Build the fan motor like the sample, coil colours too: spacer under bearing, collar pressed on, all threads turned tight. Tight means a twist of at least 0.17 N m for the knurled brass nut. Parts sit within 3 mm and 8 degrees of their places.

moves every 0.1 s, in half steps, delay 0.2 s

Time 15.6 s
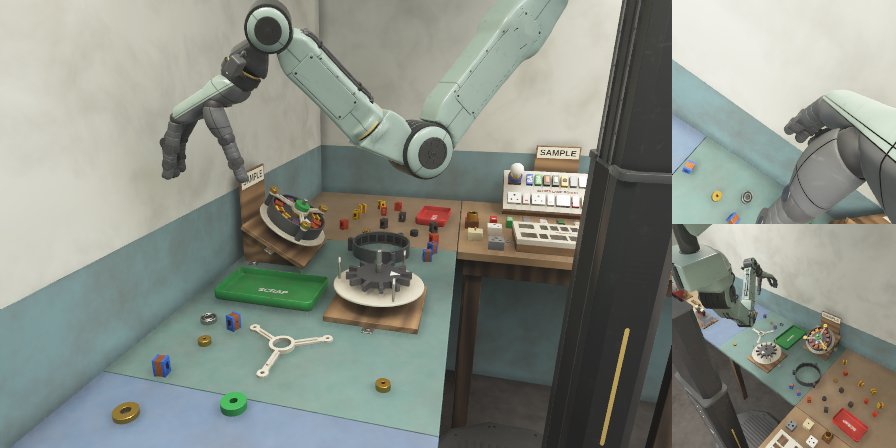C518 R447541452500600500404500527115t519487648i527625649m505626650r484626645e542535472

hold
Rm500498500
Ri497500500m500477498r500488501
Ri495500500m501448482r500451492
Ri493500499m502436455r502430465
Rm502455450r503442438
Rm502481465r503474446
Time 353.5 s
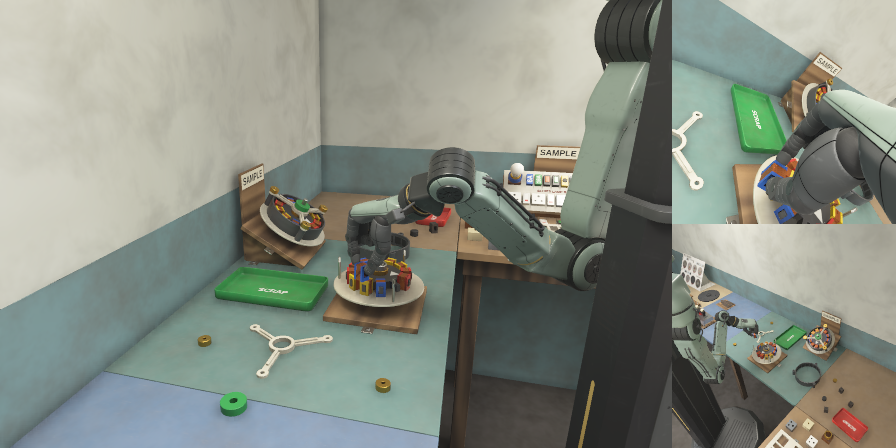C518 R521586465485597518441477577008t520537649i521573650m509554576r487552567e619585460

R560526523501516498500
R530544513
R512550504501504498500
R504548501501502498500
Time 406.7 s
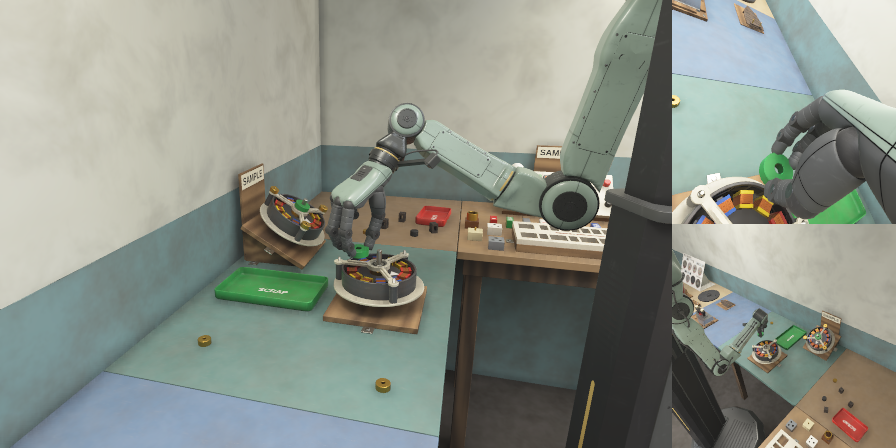C518 R518582479499600500416499446028t520533648i532582650m505578649r486552568e614559471

R534514548
R518532526
R507526510
R502510501t505553473i494468487
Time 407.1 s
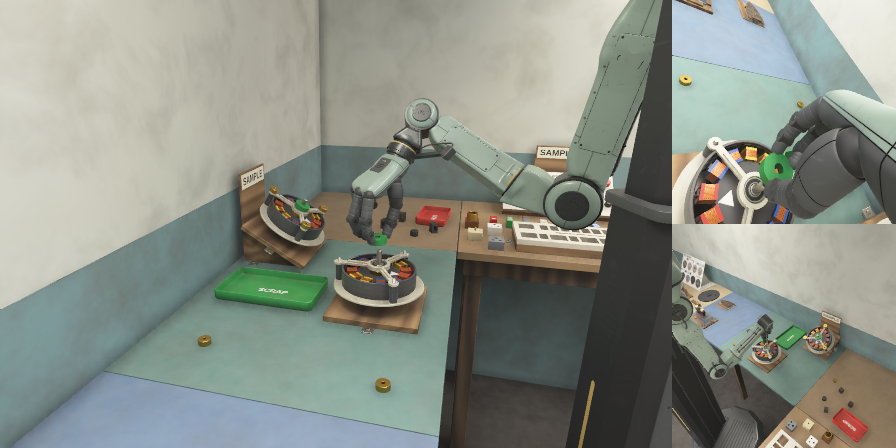C518 R526584490500600500416500446028t520533648i532582650m505578649r486552568e618560472

hold
hold
R502506504499500502500
R502514507496500502500
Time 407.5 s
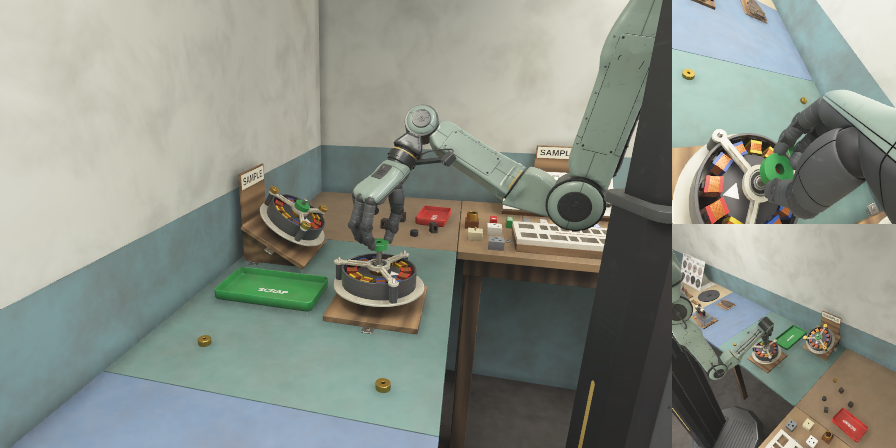C518 R526586490500600500416500446028t520533648i529583650m504578649r486552568e618560471

R502522504496500502500
R500530503
R502540501
R503550500t508553472i498470489
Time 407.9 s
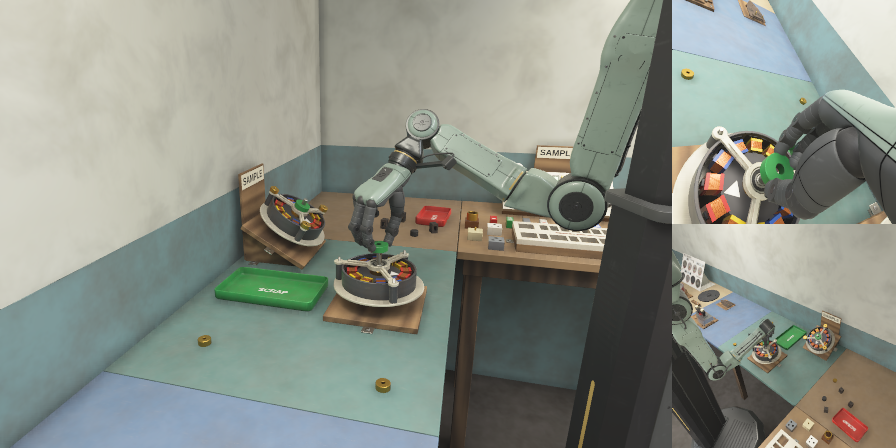C518 R526588491498600498416497446028t519533648i529583650m504578649r486552568e619560471

R500536500
R500526500
R501528498m502478490
R501536498
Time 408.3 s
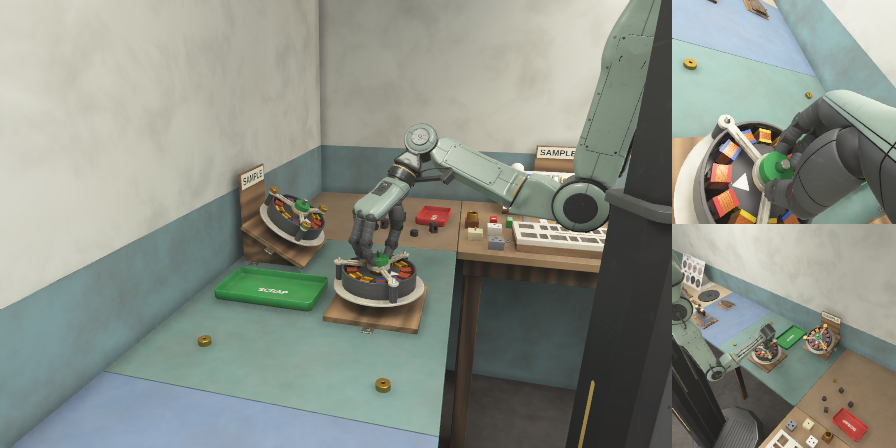C518 R526595491498600498416497446027t520533648i529583650m504576648r486552568e621560470

R501536498
R501534498
R501524498
R501512498500500497500
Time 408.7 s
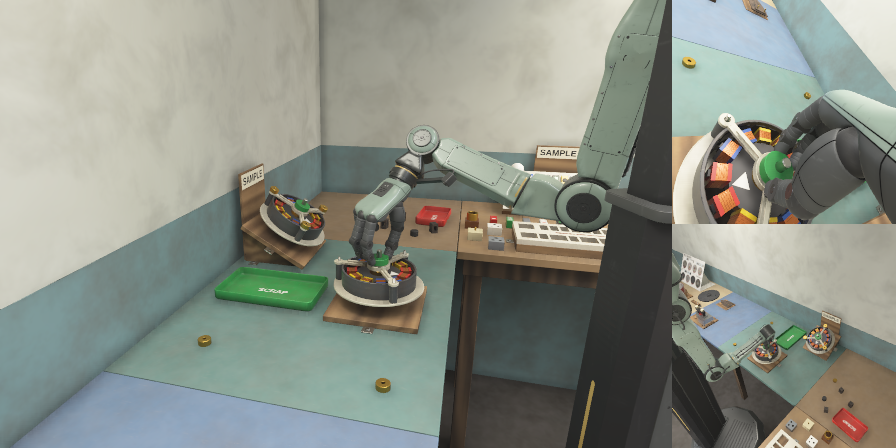C518 R526596491497600499416497446027t520533648i529583649m505576648r486552568e622560470

R501500498
R501492498
R501492498
R501492498
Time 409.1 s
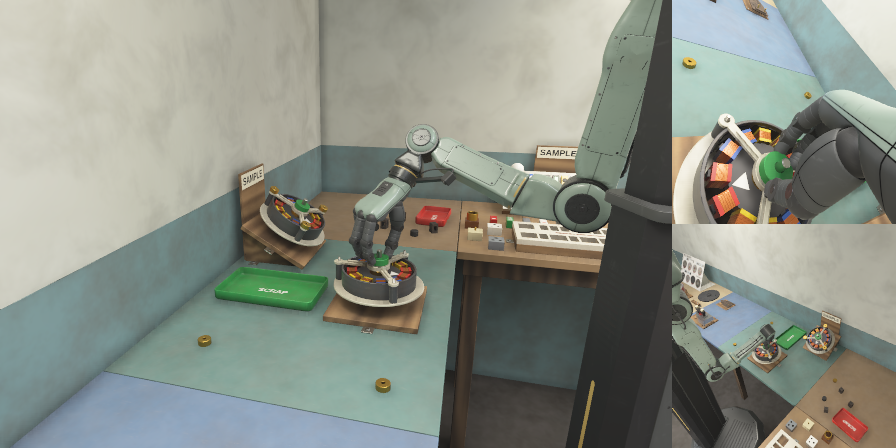C518 R526595491498600498416498446028t520533648i529583650m505577648r486552568e622560470

hold
hold
R501494498t503530490i499484496m501488495
Rt500501500i500499500m500499500
Rt500499500i500501500m500501500
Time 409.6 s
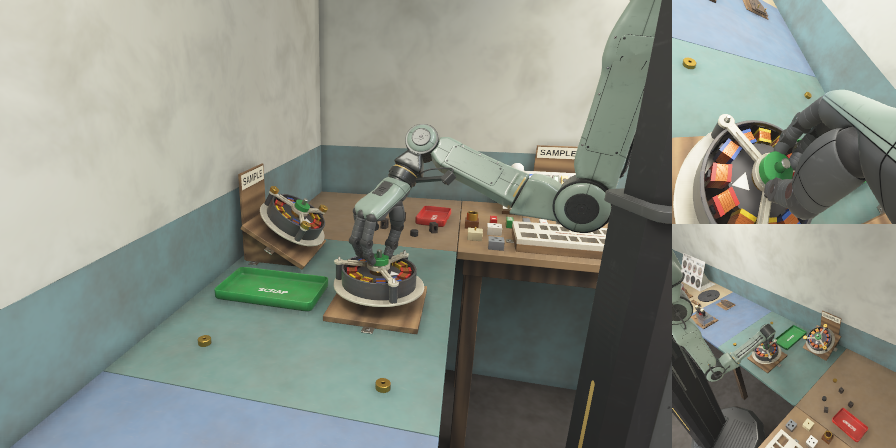C518 R526595491498600498416497446028t520533648i529583650m505577648r486552568e622560470

R501496498
R501496498i499500500m500501500
R501492498t500500499i500501500
R499472494t500498500i500503500m500502500
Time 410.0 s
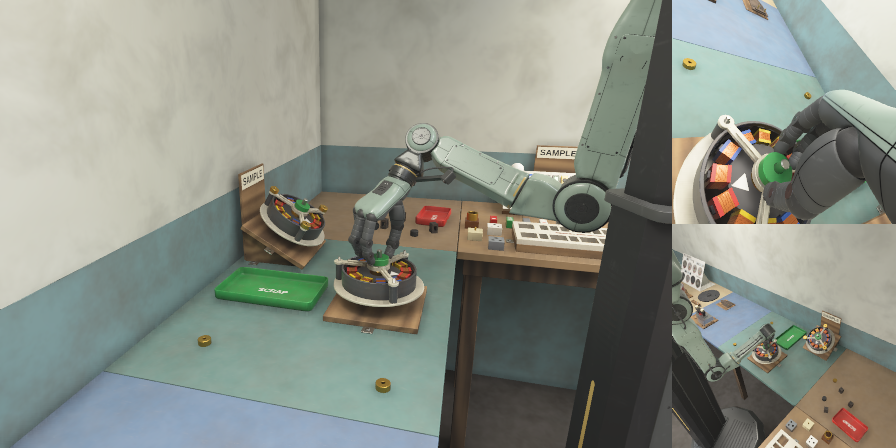C518 R526595491498600498416498446033t520530649i529585650m504579649r486552568e621560470

R499454484t500498499m500502499
R498456453t500497500i500501500m501503500r500498504
R495468418i501499500m502502501r500497507
R494482400501500498500t500500501m503502501r500497508
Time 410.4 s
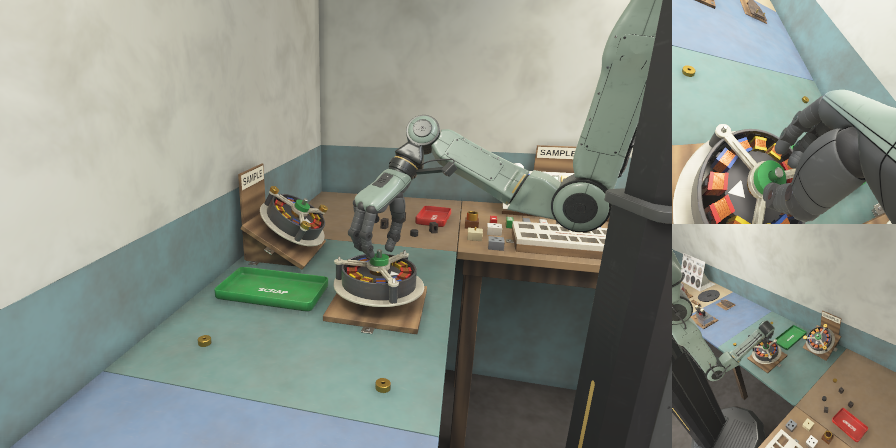C518 R526589489498600498416498446036t520529648i529588650m504581649r486552568e621560470

R495492395i501498500r500499506
R495498398i501498500r500500505
R495500398i500497500r500500503
R495502398i500498500
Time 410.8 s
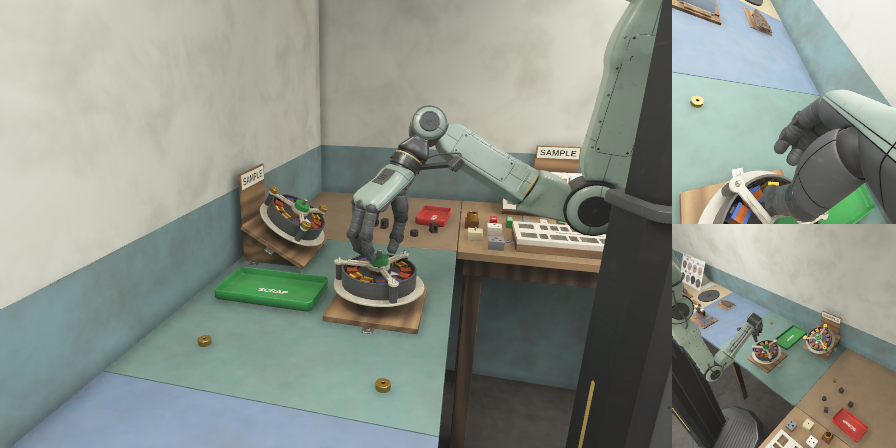C518 R525584466499600500416499446038t520528649i530586650m507583649r486549577e625560466

R493502397500500500500
R493504397
R493510397
R494526402
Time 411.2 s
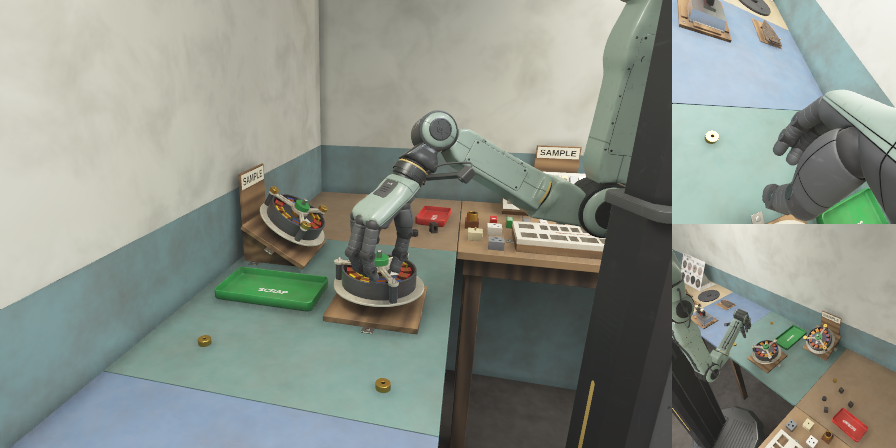C518 R523584443500600501415500447036t520528649i530584650m508583649r486549579e625560464

R496546414
R497568435498500499500
R498582456m501500500
R499574479
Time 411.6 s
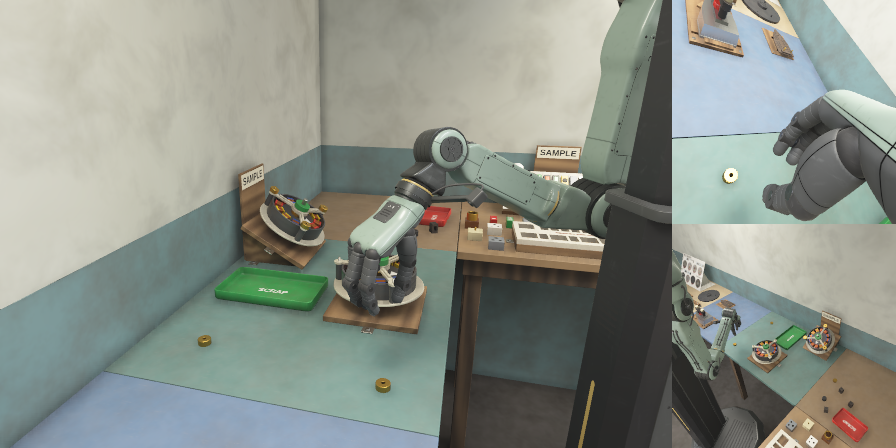C518 R522592423500600501416500446036t520528649i530584650m508583649r486549579e625560463

R499556494
R502532501
hold
hold
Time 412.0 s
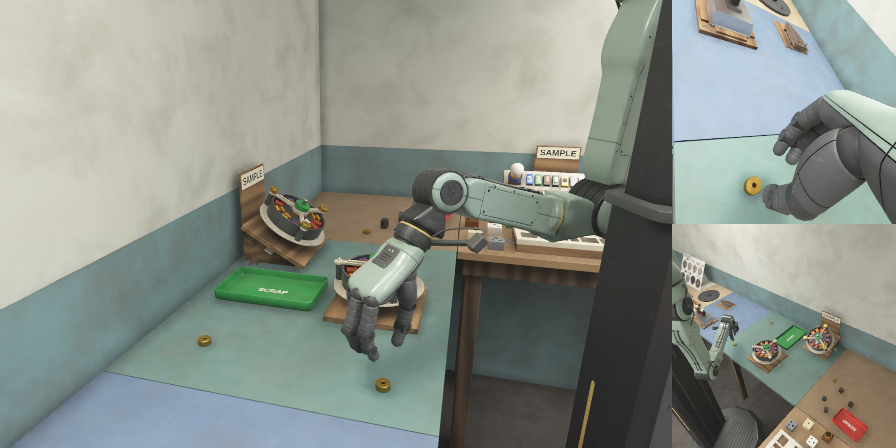C518 R522606419501600500416501446036t520528649i530584650m508583649r486549579e626560463

hold
R498526499
R498550499
R501554498
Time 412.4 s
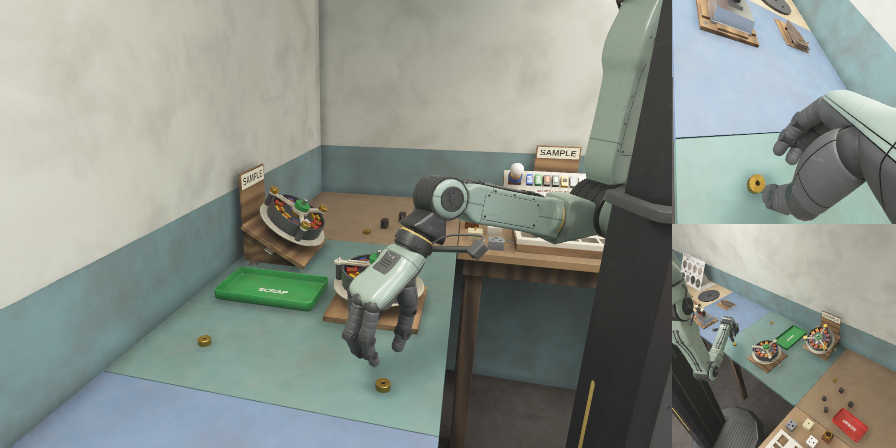C518 R522606419500600500416500446036t520528649i530584650m508583649r486549579e627560463

R502548501
R502540501
R500530500
R500516500
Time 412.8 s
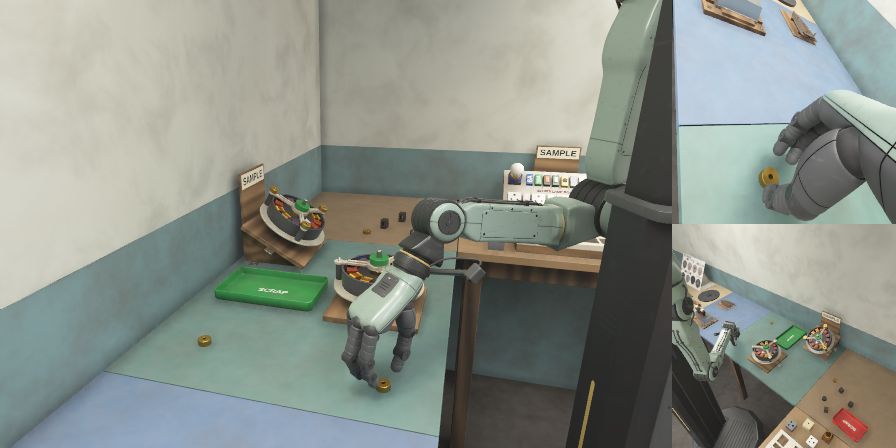C518 R522618419501600500416501446036t520528649i530584650m508583649r486549579e627561463

hold
hold
R501502498t499504500i500496500m500497501
Rt499505500i500495500m500496501
Rt500506500i500495500m500495500
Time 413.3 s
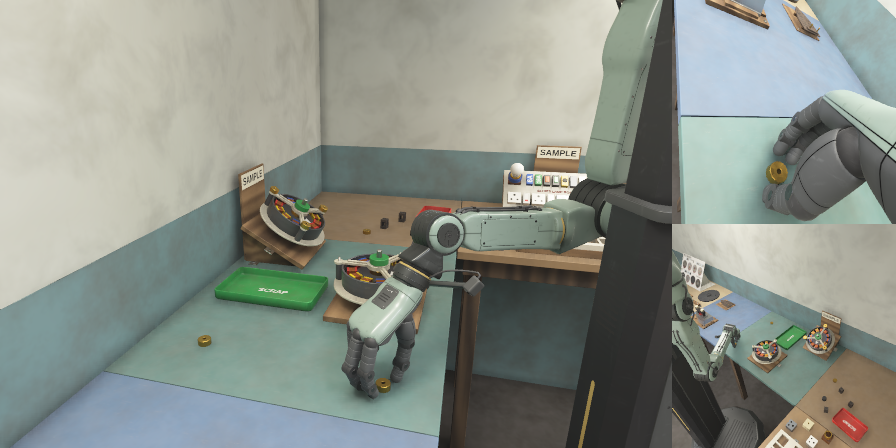C518 R522621419500600500416500446036t520528649i530584650m508583649r486549579e627561463

Rt500506500i500495500m500494500
Rt500506500i500495500m500494500
R498502499499500502500t500506500i500495500m500495500
Rt500507500i500495500m500494500
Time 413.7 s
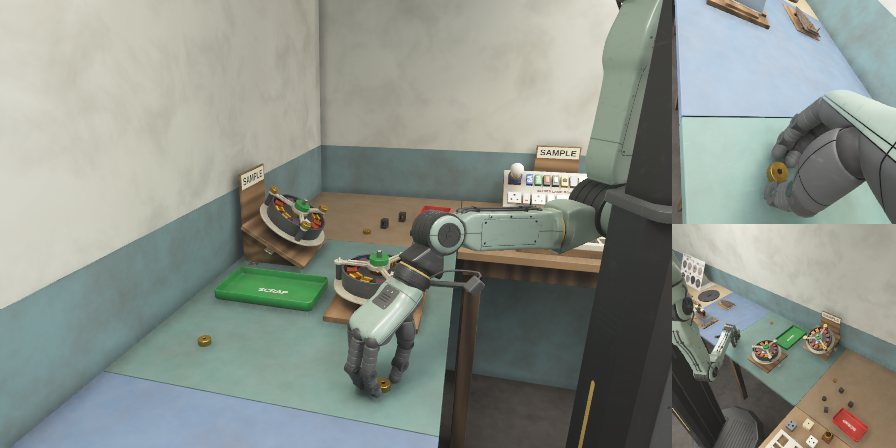C518 R522621418500600500416501446026t519532649i530577650m508577650r486549579e627560463

R500504500t500507500i500495500m500494500
Rt500503499i500494500m500499500
R500504500t500506498i500499499m500498498
R500500500t501510497i499498499m499496498r500500499
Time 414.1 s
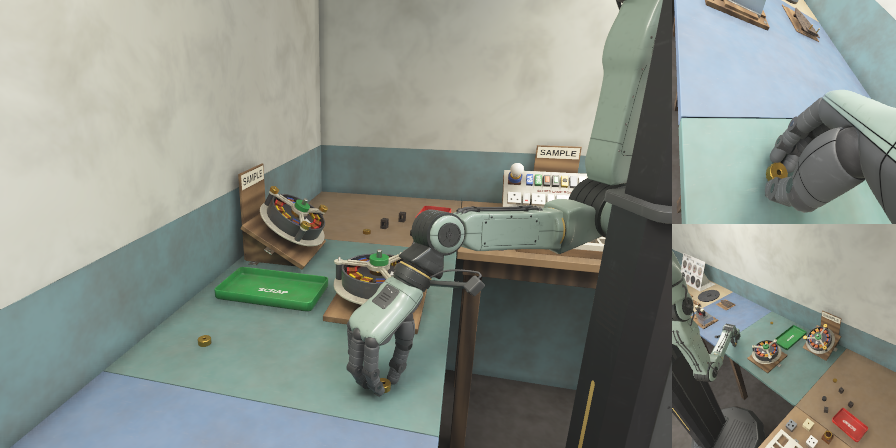C518 R522621418500600500416500446017t519535650i531571650m509571651r486549579e627561463

R500496500t501514497i499497499m499494498r500500496
R500494500i499495498
Ri499494498r500500496
Rr500500497
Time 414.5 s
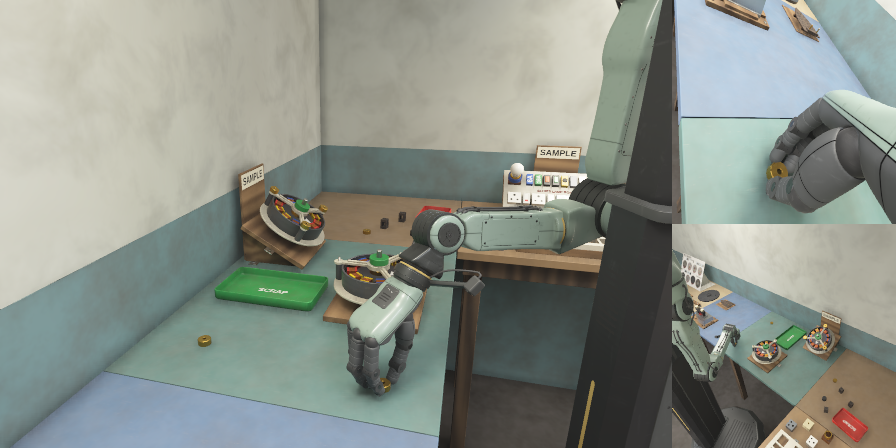C518 R522621418500600500416500446015t519538649i531572651m508571650r486549577e628561463

Rr500500497
Rr500501497
R500490500e500492500
R500474500r500501497e500476500
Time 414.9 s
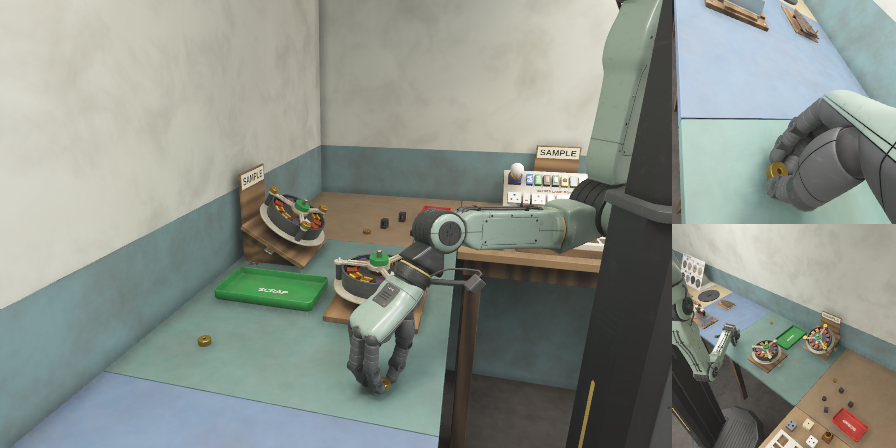C518 R522620418500600500416500446015t519538649i531572650m508571650r486549573e628561463

R500460500e498462499
R500450500r500501497e500458500
R500450500e500458500
R500454500e500458500
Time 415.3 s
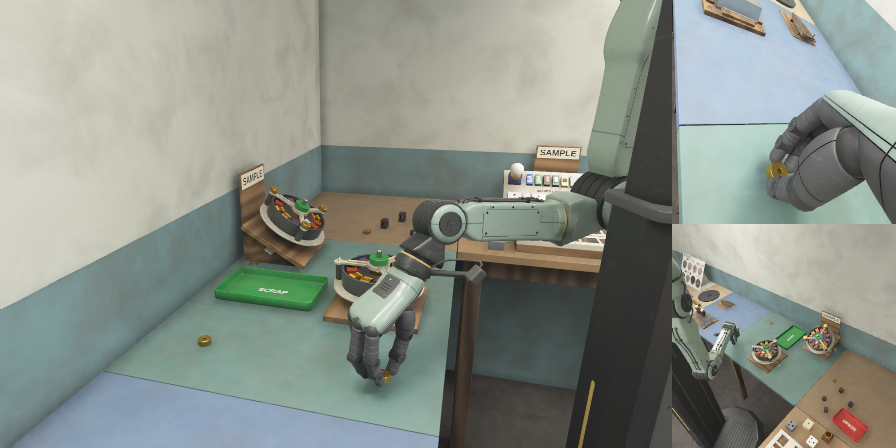C518 R522614418500600500416500446015t519538649i531572650m508571650r486550569e628554463

R500458500e498458499
R500462500e498460499
R500468500e500460500
R500482500e500470500
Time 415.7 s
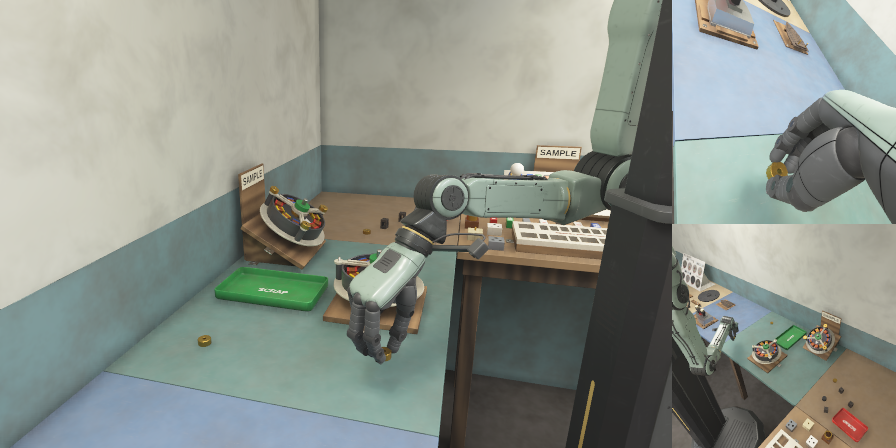C518 R522603418500600500416500446015t519538649i531572650m508571650r486551568e628544463

hold
hold
hold
hold
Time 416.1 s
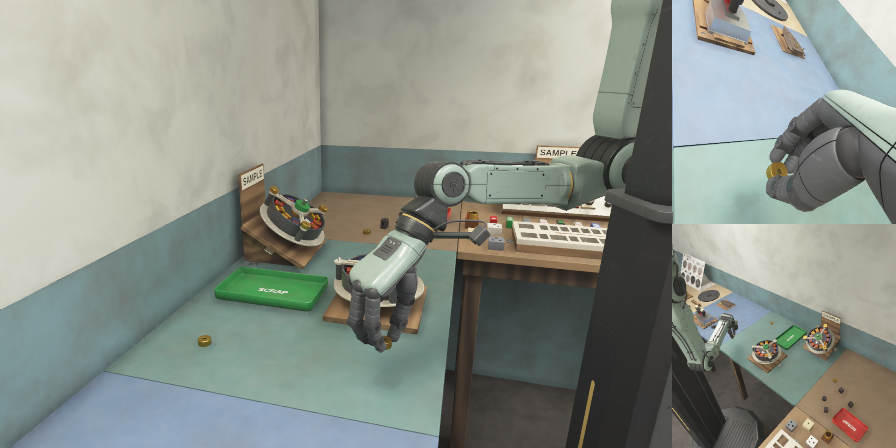C518 R522601418500600500416500446015t519538649i531572650m508571650r486551568e628541463

R497496513500508500500
R494492528500520500500
R491490541500530500500
R489488550500534500500
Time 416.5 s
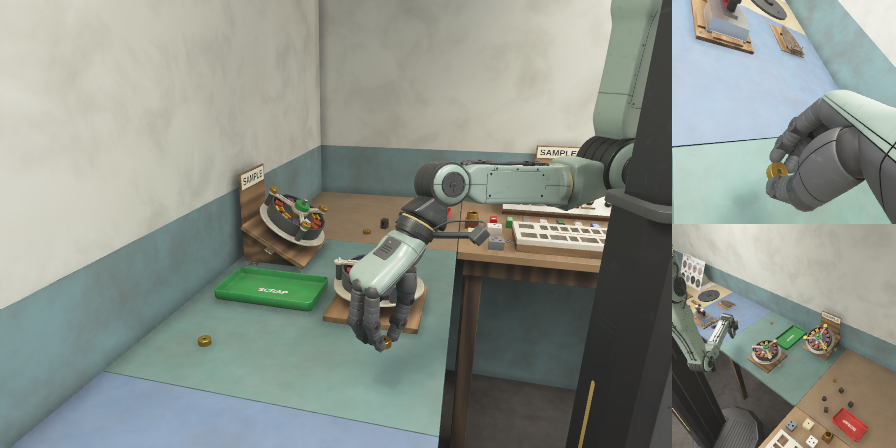C518 R522600420500600500413500450015t519538649i531572650m508571650r486551568e629541464

R488486551502536501500
R487486553502538501500
R487488553500538500500
R488488551501536498500t500510497i499494498r500501500
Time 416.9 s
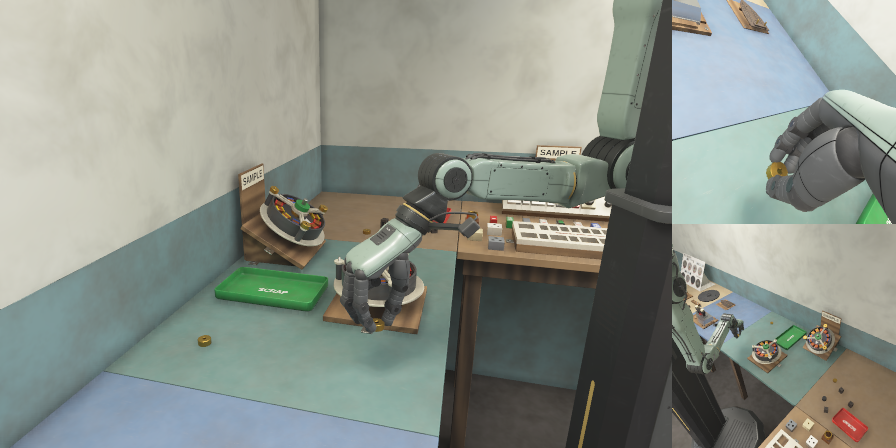C518 R519597431499600500403499475015t519538649i531572650m508571650r486551568e631541464

R488488551503536500500
R488488551502538501500
R488488551502538501500
R487486553503538500500
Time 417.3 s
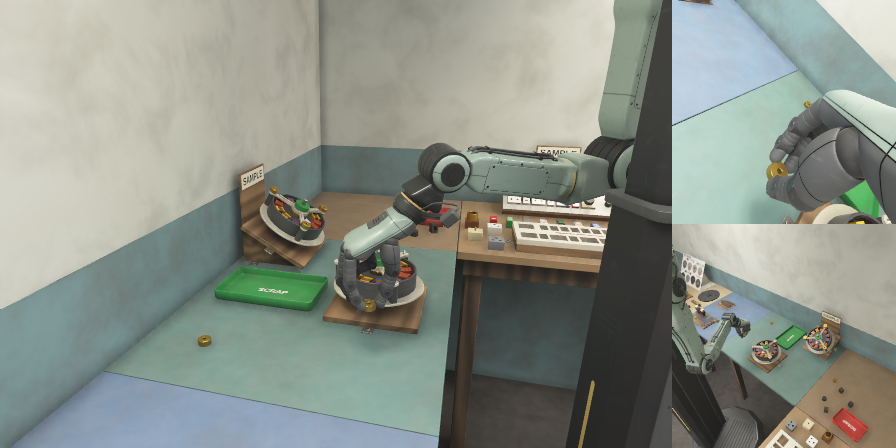C518 R517595443500600500400500503015t519537649i531571650m508571650r486551568e631541464

R487486553501536498500
R487486550500536500500
R487486550502538501500
R488488551503538500500
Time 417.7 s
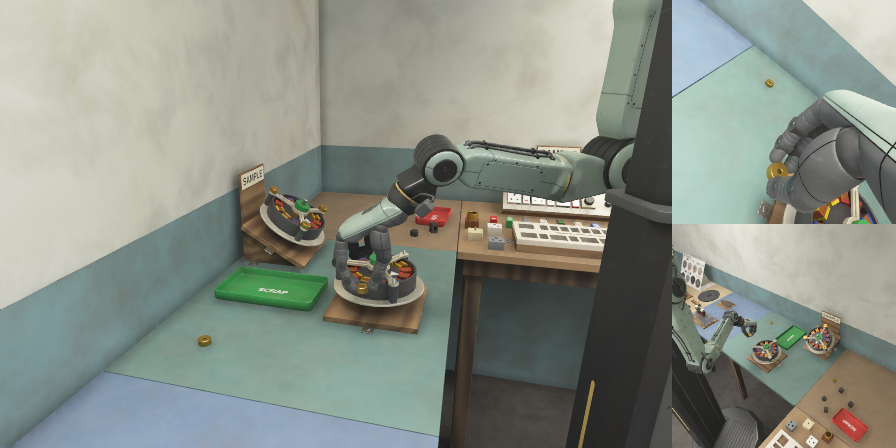C518 R514592455500600499405500532015t519537649i531571650m508571650r486552568e628541464

R488488551501536498500
R488488551500536500500
R488488551503538500500
R488488551503538500500
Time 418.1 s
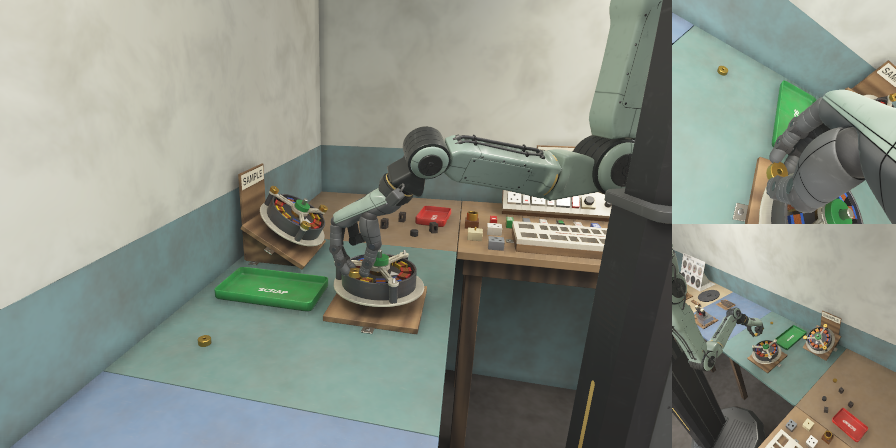C518 R511589466500600499418500557015t519537649i531571650m508571650r486552568e623540463

R487486550500536500500
R487486553500536500500
R487486553501536498500
R488488551501538498500
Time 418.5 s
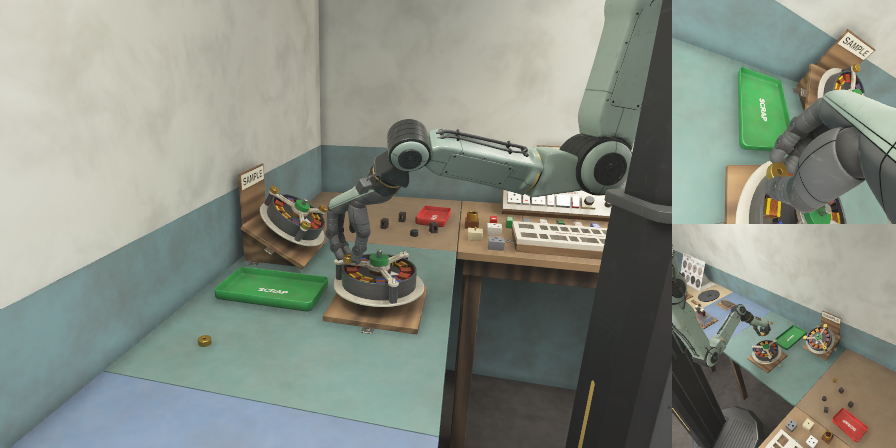C518 R509587478499600499438500578015t519537649i531571650m508571650r486552568e616539463

R488490551503538500500
R488496551501536498500
R489508547500532500500
R491522541502528501500
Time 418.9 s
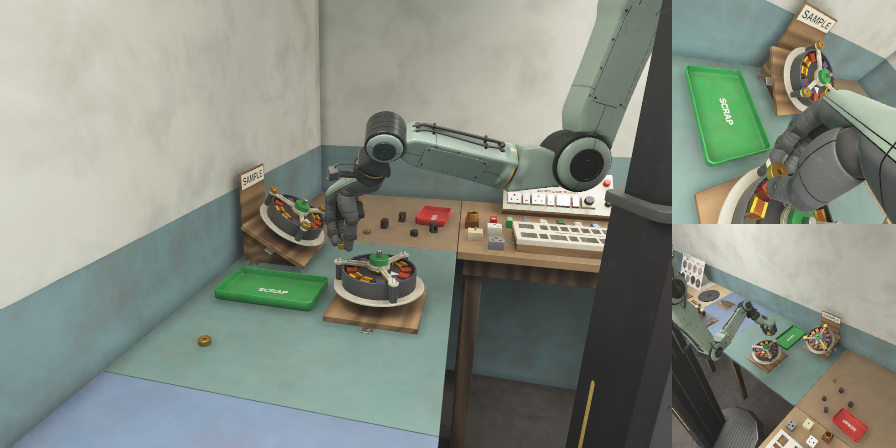C518 R506584490500600500463500593015t519537649i531571650m508571650r486552568e606537464

R495534524503518500500
R498536506
R500522500500500500500
hold
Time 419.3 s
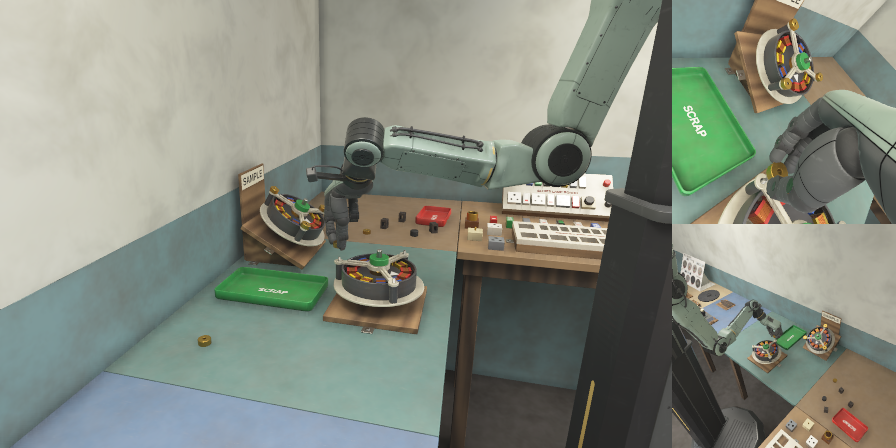C518 R504590497500600500480500598015t519537649i531571650m508571650r486552568e601536465

hold
R501502498501500496500
R501506498503500492500
R498506499
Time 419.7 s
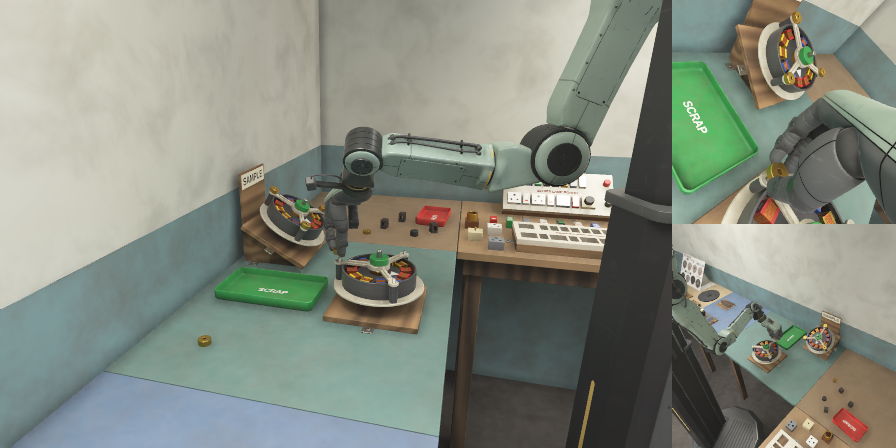C518 R505592497501600500479500598015t519537649i531571650m508571650r486552568e600536465

R500504500
R502504501
R502506501
R500508500
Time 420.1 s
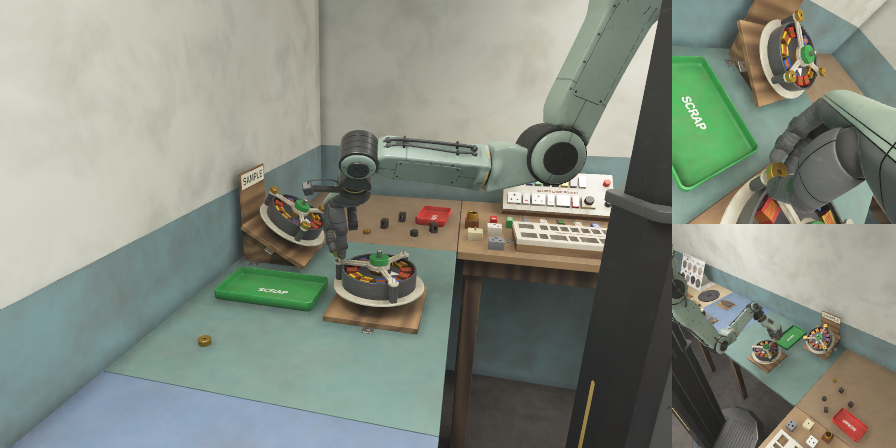C518 R504593496504600502479499598015t519537649i531571650m508571650r486552568e599536465

R500508500
R500508500
R500506500
R502504501
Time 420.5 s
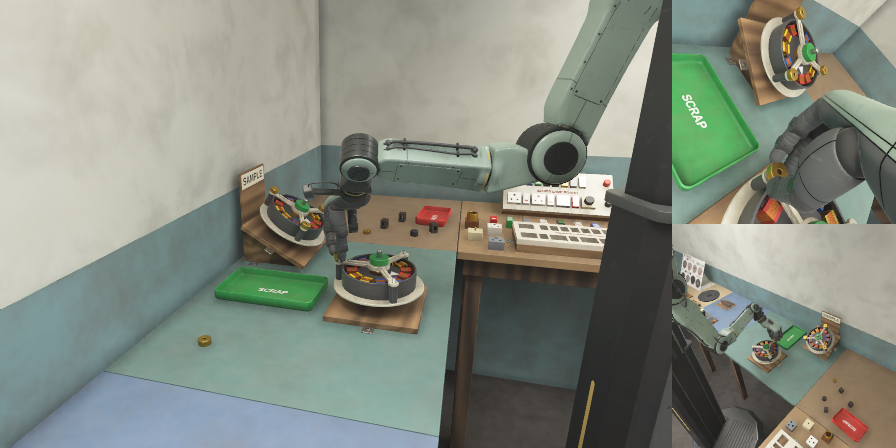C518 R505595496503600502479499598015t519537649i531571650m508571650r486552568e599536465

R502506501498506499500
R500506500500534500500
R500506500503564500500
R500506500503578500500
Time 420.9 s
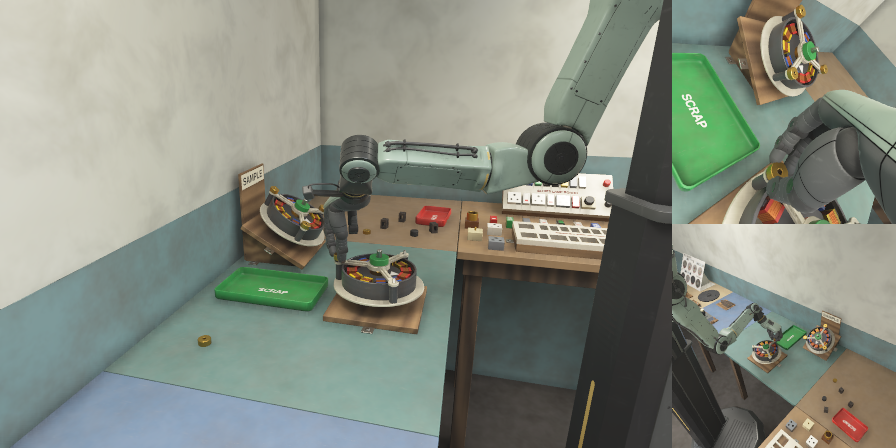C518 R505596496503600501485499599014t518537649i531571650m508570650r486552568e596534465

R500506500503580500500
R502504501503580500500
R502504501501554498500
R500504500500522497500t503511498
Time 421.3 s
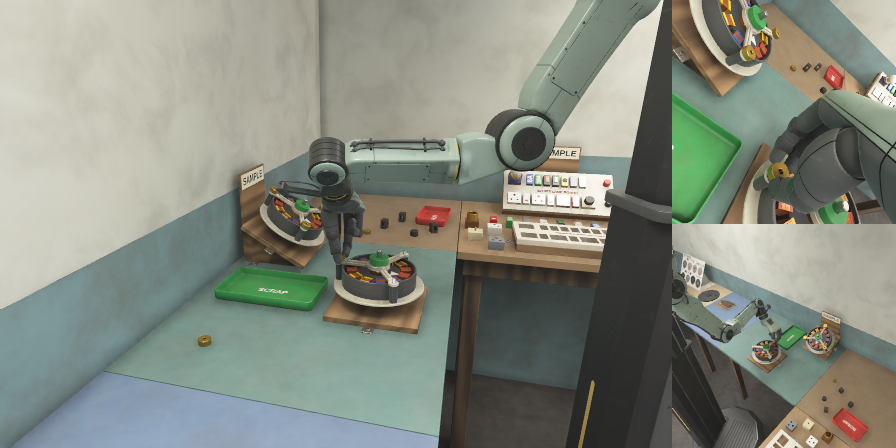C518 R504596496503600502541497591014t517537649i531570650m508571650r486552568e577525465

hold
R503504500500500500500
R502504501
R500500500
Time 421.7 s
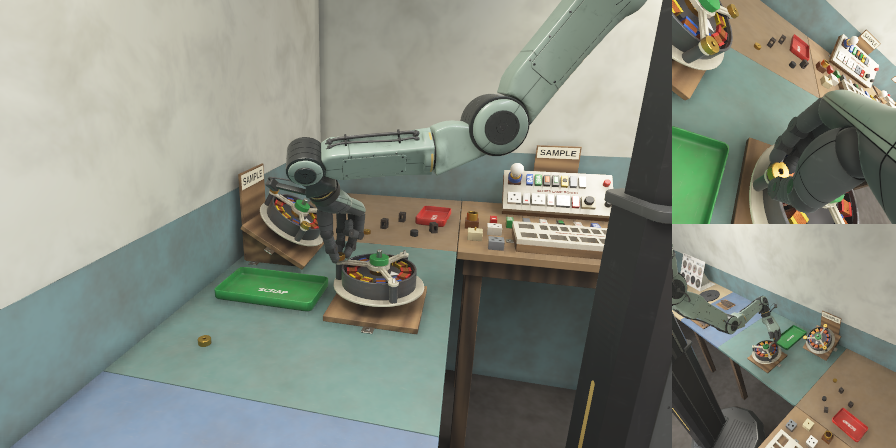C518 R505596496504600502556496583014t517537649i531570650m508571650r486552568e573523465

hold
hold
hold
R500500500
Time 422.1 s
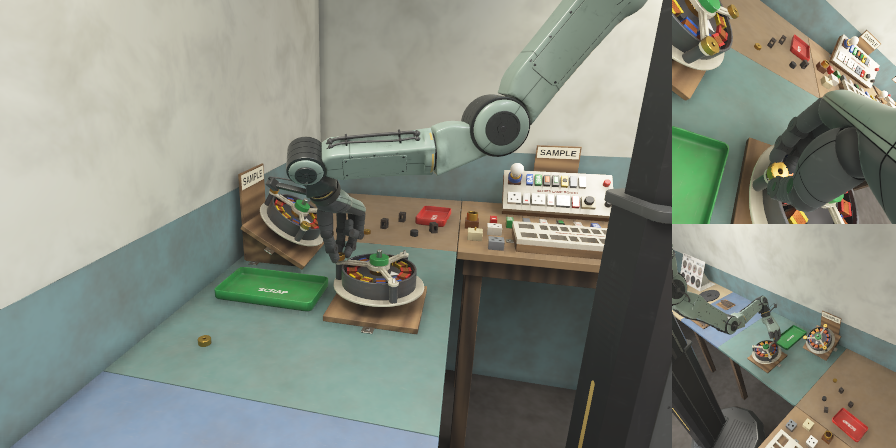C518 R505595496504600502556496583014t518537649i531571650m508571650r486552568e573523465

Rt504511497i499494498m500494497
hold
hold
hold
Rt501506499i499497499m500497499
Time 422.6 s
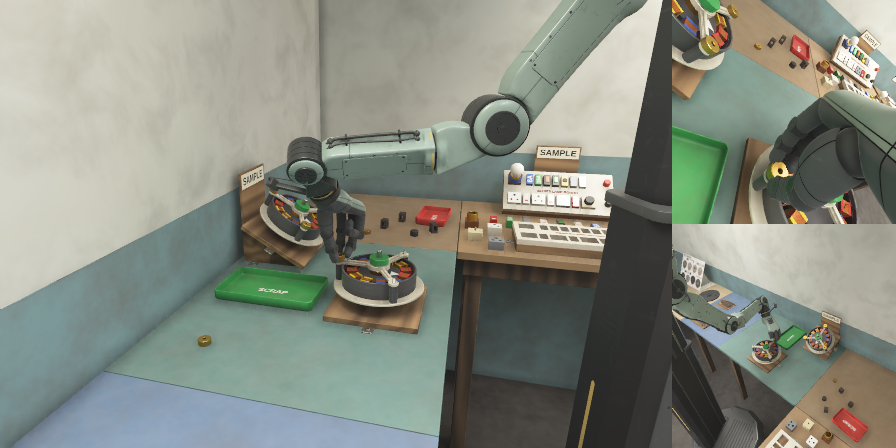C518 R505595496504600502556496583014t519537649i531571650m508571650r486552568e573523465

Rt500501500i500499500m500499500
Rt500499500i500501500m500501500
hold
Rt500499500i500501500m500501500
Ri500501500m500501500
Rt500495500i500505500m500505500
Rt501494499i500509499m500510499r500498505
Rt501496499i499507500r500497508
Rt501500500m500504500r500497508
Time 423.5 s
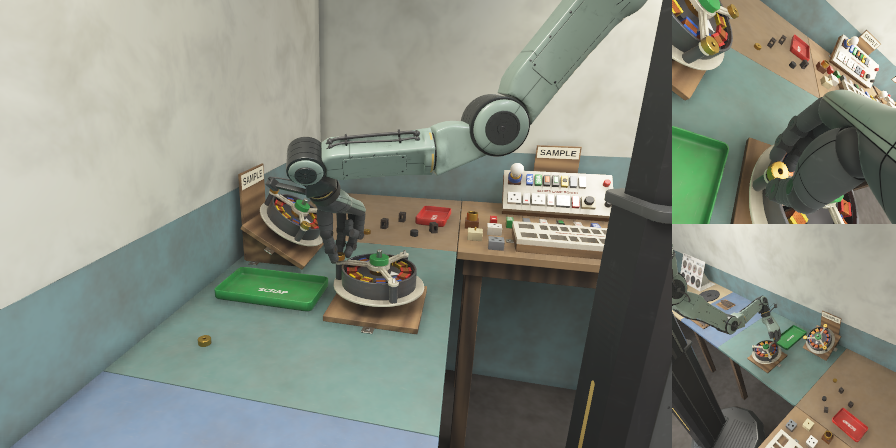C518 R504595496504600502556496583023t518533649i531575650m508575650r486551568e573523465

Rr500499506
Rr500500504
R502502501499494502500m500499500
R502508501496480505500
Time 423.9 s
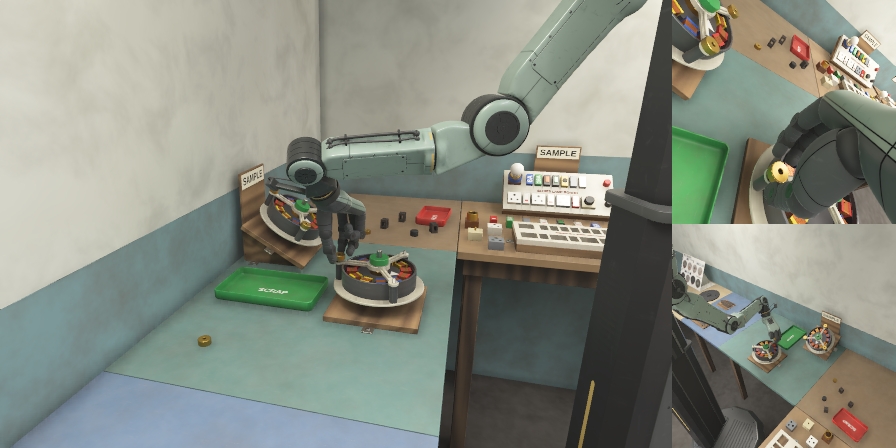C518 R504595496504600502556496583031t519531649i530581650m508582650r486548577e573523465

R503510502497462508500r500500501
R504504501498446506500
R514500505499448502500
R531500519500472500500
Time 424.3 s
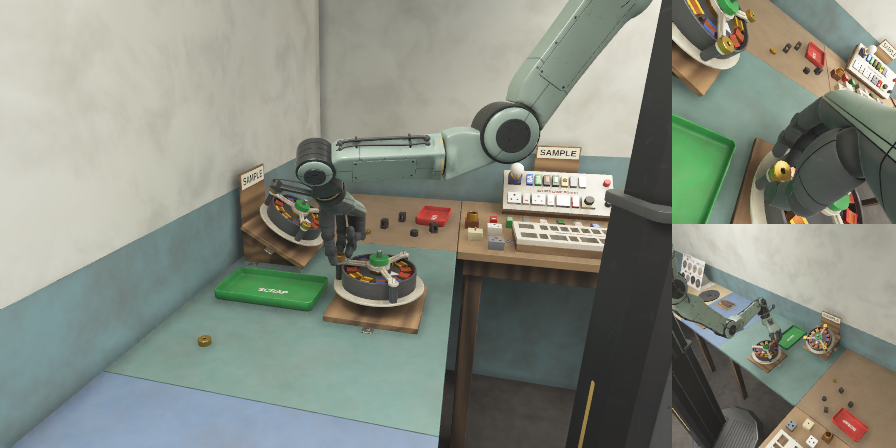C518 R505597497500600500537500593030t519532649i530581650m508581650r486548579e585530465

R519502525
R465502523t500502499
R432500501
R441498465t508510499
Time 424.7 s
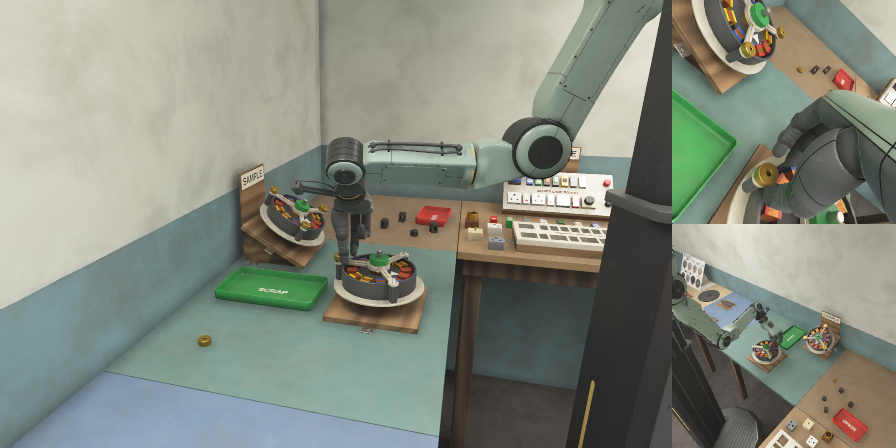C518 R508597500500600499519500598036t515526649i530581650m508581650r486548580e589532466

R489500449t506509499
R550498461t501502500
R583498488t499499500m500497499
R561500526499500502500m499491497
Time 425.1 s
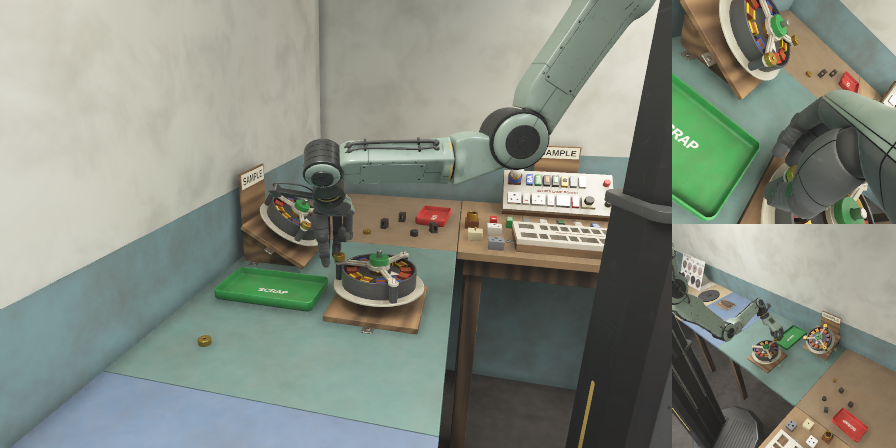C518 R499597494500600500519500598030t520533648i530581650m508583651r486548580e583529464

R513502553i499494499m500498499
R453502545
R422502513
R433498472t508504500i501500500
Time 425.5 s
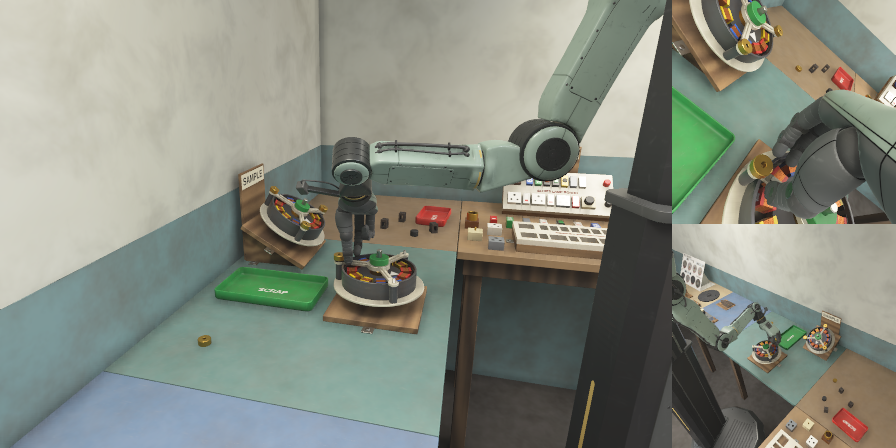C518 R509597500499600500519501598031t517530648i530581650m508580649r486548580e591532466

R479498449t509509500i500501500
R544498456t502502500
R580498481m500499500
R568502519m499491498
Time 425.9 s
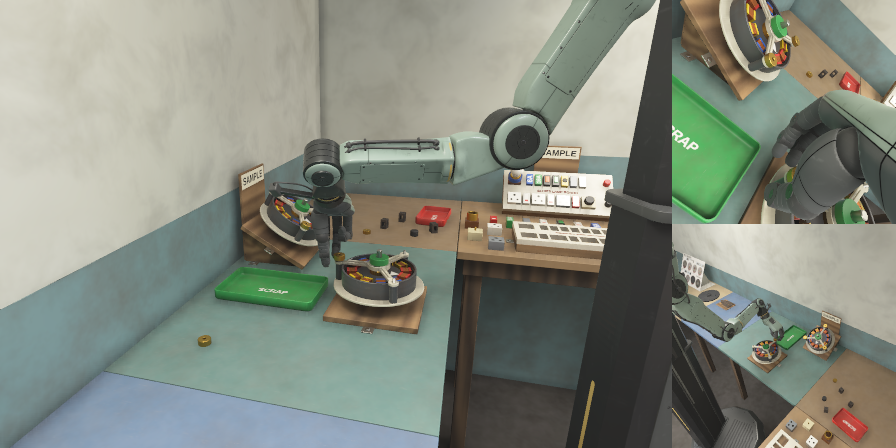C518 R499597494500600500519500598032t521532649i531581650m509586651r486548580e586530463

R524502551i499494499
R464502548t499500500m500499500
R426502521
R433498479
